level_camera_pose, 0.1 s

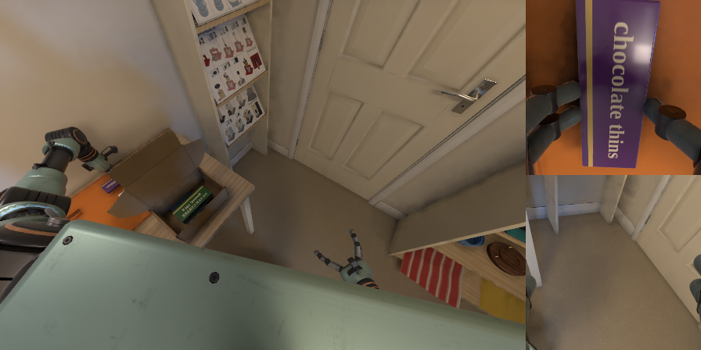R 269 686 125, -20 50 84, 87 -31 39, 126, tips 0 -75 146, 12 74 147, -12 74 147. L -630 655 397, 0 100 0, 81 0 -59, 50, tips 0 33 145, 12 -34 146, -12 -34 146. Base. Head 12 58. Camera 685, 0 85 53, 100 0 0
R567671281480550584587469539126t500500500i500500500m500500500 L342664349500600500581500441050t500500500i500500500m500500500 B500500500 E500500

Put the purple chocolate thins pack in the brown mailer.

L345655350502600499581498441036t500489498i500508498m500508498
